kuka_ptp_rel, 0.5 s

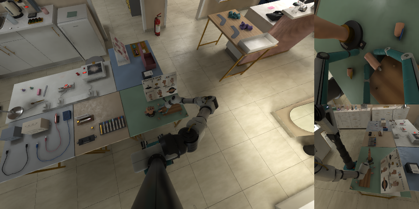R joints 58 60 -112 83 -40 33 -108, 434 -198 24, 3 62 -79, -3 -79 -62, 40, tips 0 -27 199, 23 13 199, -23 14 200. Torso joints 513. Base. Camera 30 -31 1234, 38 -13 -92, -34 -94 0

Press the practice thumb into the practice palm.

GRIP(25.4)
SET_index({index_x -9.5, index_y -6.4, index_z 0.2})
SET_middle({middle_x 10.0, middle_y -5.5, middle_z 0.1})
